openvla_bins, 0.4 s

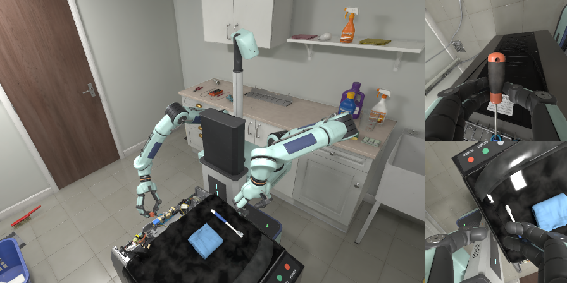R 159 282 988, -6 78 62, -96 14 -26, 31, tips 0 -28 159, 15 26 160, -15 25 160. L -347 399 1325, 17 98 -7, 76 -9 64, 23, tips 0 23 176, 15 -22 177, -15 -22 177. Camera 1869, -6 -84 -54

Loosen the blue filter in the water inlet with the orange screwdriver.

128 128 128 128 128 128 50 128 128 128 128 128 128 128 128 128 130 131 128 124 130 125 13 128 128 128 128 128 128 128 128 128
